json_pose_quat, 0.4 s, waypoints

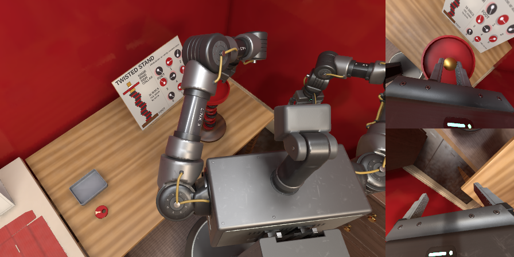R 505 -330 186, 0 0 -100, 0 100 0, 110. L 572 81 364, 13 39 -91, 95 -31 0, 29. Base. Camera -145 237 1210, 51 -5 -86, -11 -99 -1
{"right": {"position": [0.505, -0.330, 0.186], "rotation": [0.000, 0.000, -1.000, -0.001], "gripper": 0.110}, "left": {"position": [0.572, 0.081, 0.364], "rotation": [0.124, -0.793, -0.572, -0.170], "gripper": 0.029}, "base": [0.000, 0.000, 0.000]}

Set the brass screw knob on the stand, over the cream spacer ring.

{"right": {"position": [0.505, -0.329, 0.187]}, "left": {"position": [0.574, 0.078, 0.350], "rotation": [0.121, -0.793, -0.572, -0.170], "gripper": 0.000}}
